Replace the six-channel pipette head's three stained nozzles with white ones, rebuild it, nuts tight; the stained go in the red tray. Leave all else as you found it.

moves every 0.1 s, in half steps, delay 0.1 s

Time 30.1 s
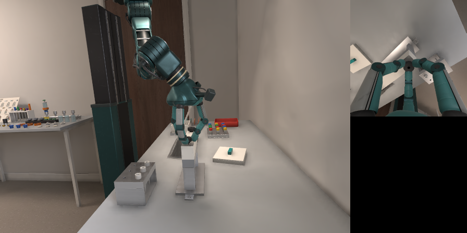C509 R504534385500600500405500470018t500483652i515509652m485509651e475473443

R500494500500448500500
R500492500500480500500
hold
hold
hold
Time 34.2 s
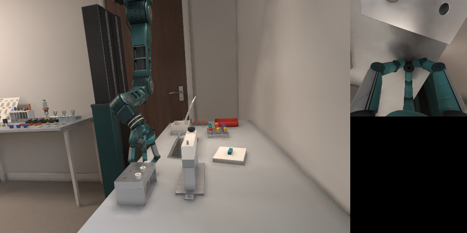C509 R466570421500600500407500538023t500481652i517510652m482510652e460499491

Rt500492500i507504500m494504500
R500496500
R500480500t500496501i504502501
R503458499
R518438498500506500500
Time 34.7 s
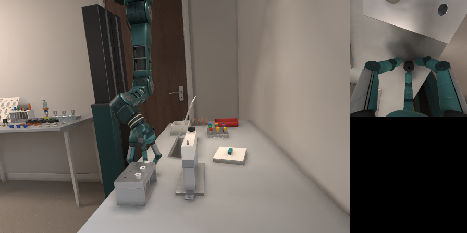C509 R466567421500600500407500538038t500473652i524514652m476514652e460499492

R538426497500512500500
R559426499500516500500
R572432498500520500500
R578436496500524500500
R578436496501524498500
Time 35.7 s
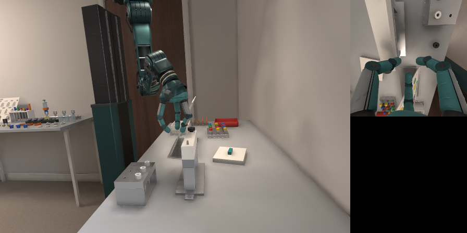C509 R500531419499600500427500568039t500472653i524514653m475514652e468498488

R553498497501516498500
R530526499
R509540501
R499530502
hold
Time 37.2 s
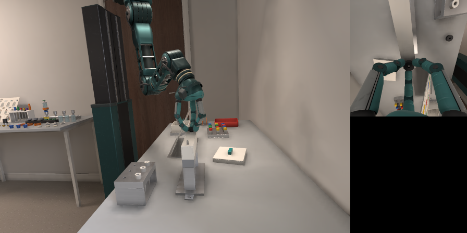C509 R510535419500600500432500573019t500482653i516509654m484509653e470498488

R498500499500424500500t500532478i463478467m536479469
R498500499500406500500t500531479m535480470
R498498499500400500500t500530480
R498498499500398500500m534480471
R498498499501404498500
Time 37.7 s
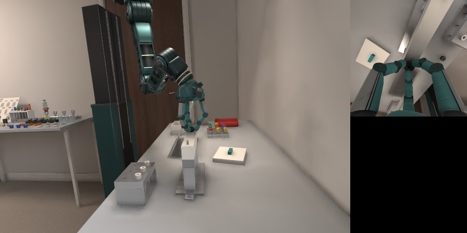C509 R510535419499600499400500509016t500485652i515509653m486508652e471496479

R498498499503440499500
R499498497503478499500
R499498497500496500500
hold
Rt500523486i470483478m528484480
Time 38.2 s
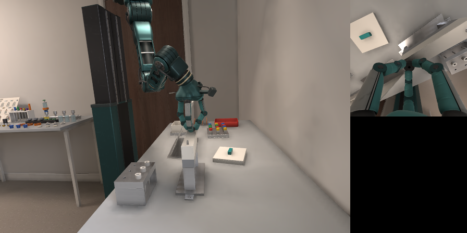C509 R510535419500600500404500473016t500485652i515509653m486508652e472494475

Rt500508496i489493494m510494495
R499500497t500499500i500500501m499500500
Rt500499500i501500500
Rt500499500i501501500m499501500
Rt500499499i502501499m499501499
R498502496500502500500t500495499i505503499m496502499
R487500486500516500500t500488499i509505499m490506499
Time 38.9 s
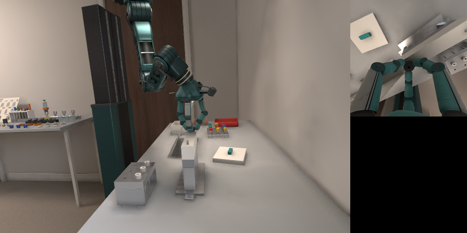C509 R510535419500600500404500473025t500480652i518511653m482511652e472494475

R478498482500530500500t500486500i509505500m487507500
R480498508500536500500t500492500m493504501
R485498533500538500500t500498501
R482500541500538500500
R475500533500536500500t500503500
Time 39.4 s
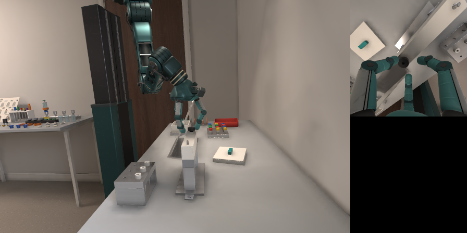C509 R505535422500600500400500505048t500465653i527516653m472516652e469497483

R468500522500536500500t500504499
R463500508502536501500t500506498
R468500483499526502500t500507498
R481500460499516502500
R505500457
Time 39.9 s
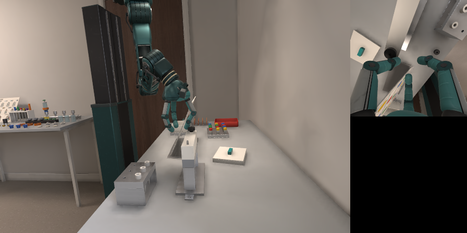C509 R498534422500600500405500530044t500472652i527516653m472516652e466498488

R527502468t500498501
R539500486t500496501
R540500506t500494502
R531500526t500493502
R519502540t500495501
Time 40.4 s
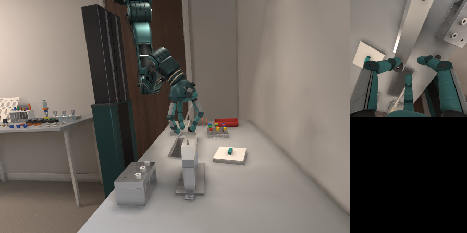C509 R505534418500600500405500532047t500468653i527516653m472516652e469497484

R499502540
R481500535
R465500519t500503500
R457500502500500500500t500505499
R462500478t500507499
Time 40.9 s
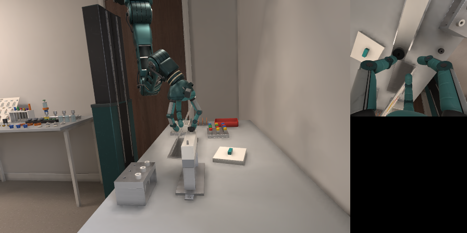C509 R501535426500600500405500530050t500463654i527516653m472516652e466499491

R475500456t500508498
R500500447
R524502458
R539500483t500497501
R542500507t500495502
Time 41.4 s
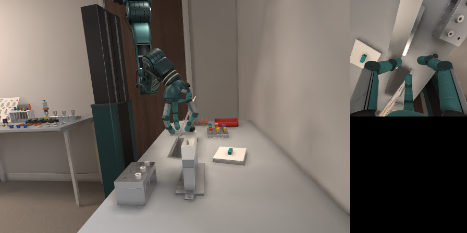C509 R502535417500600500405500531043t500473651i527516653m472516652e468497484

R531498526t500495502
R519500540t500496501
R499502540t500499500
R479500534t500502499
R463500518
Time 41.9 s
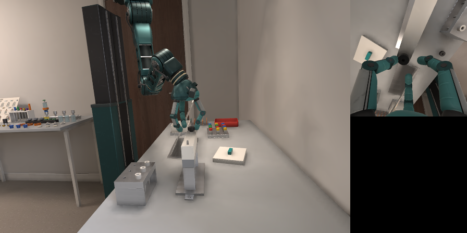C509 R505534424500600499405500531049t500464654i527516653m472516652e468498489

R457500502t500505499
R464500478t500507499
R476500457t500507498
R499500448
R524500461t500498500
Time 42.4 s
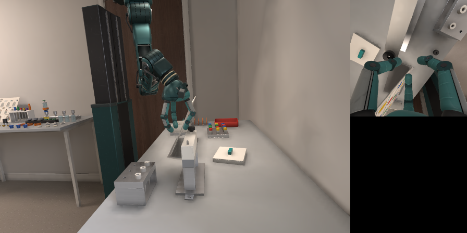C509 R498534420500600500405500531043t500473651i527516653m472516652e467498486

R539500483t500496501
R544500503500502500500t500494502
R547500513500516500500t500492503
R545500516500534500500t500493502
R526500508500562500500
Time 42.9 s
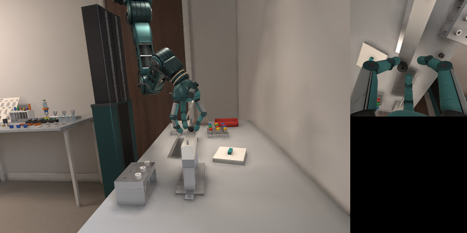C509 R509534419500600500410500543047t500468653i527516653m472516652e470497485

R509500501500582500500t500501500
R499500497498558499500
R499500497498522499500
hold
hold
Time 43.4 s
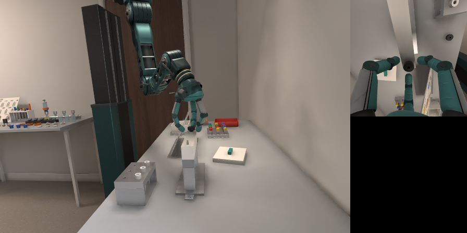C509 R510535419500600500434500575046t500469653i527516653m472516652e470498488

R501500503500454500500
R497500501500412500500
R486500493500422500500
R474500492501454498500
R483500510501480498500
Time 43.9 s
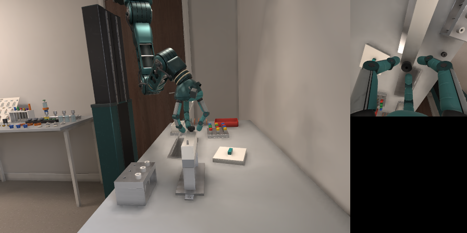C509 R507535418500600500406500534046t500469653i527516653m472516652e470497483

R496500531
R493500539
R479500534t500502499
R465500519t500503499
R456500504t500505499
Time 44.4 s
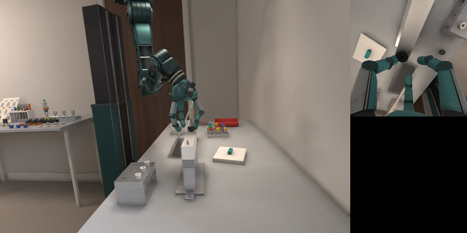C509 R503535426501600500405501531049t500465653i527516653m472516652e467498490

R462500478
R476500457499502502500t500505499
R501500452t500501499
R526502462t500498500
R540502484t500496501
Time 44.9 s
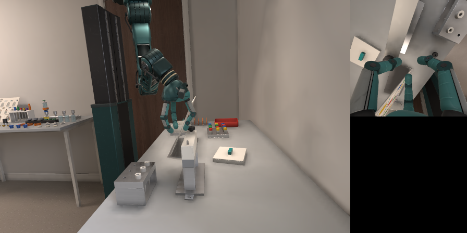C509 R500535418500600500405500531042t500476650i527516653m472516652e467497484

R541500504t500493502
R533500525t500491503
R522502542t500493502
R499502543t500498501
R481500535t500501500
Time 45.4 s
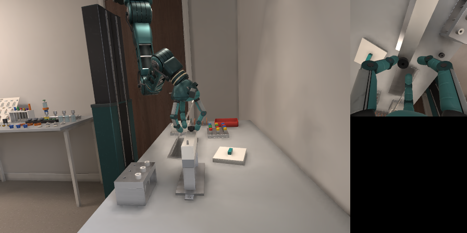C509 R506535423500600500405500531049t500465653i527516653m472516652e468498488

R466498518
R458500500t500503499
R465500476t500505499
R477500455t500506498
R502500448
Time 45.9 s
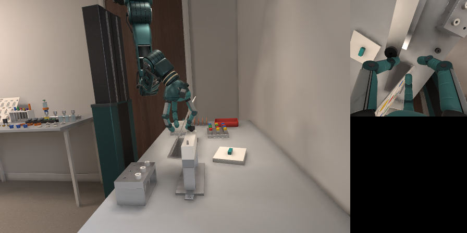C509 R498534423500600500405500530044t500472651i527516653m472516652e466498488

R526502459
R540502481t500495502
R544500503t500493503
R536500525t500492503
R523502540t500493502
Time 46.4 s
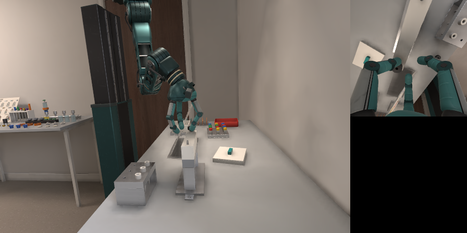C509 R505534418500600500405500532047t500467653i527516653m472516652e469497484

R501502542
R479500534
R466498518t500502499
R458500500t500504499
R464500475t500506499
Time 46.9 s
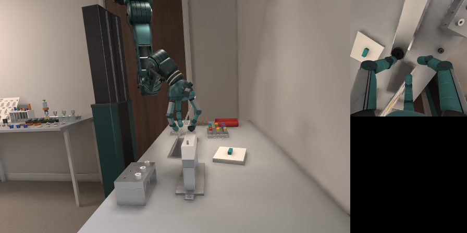C509 R501535426500600500405500531049t500464653i527516653m472516652e466499491

R476500454t500506499
R501500445t500501500
R527502453
R545500477
R549500502500502500500t500497501
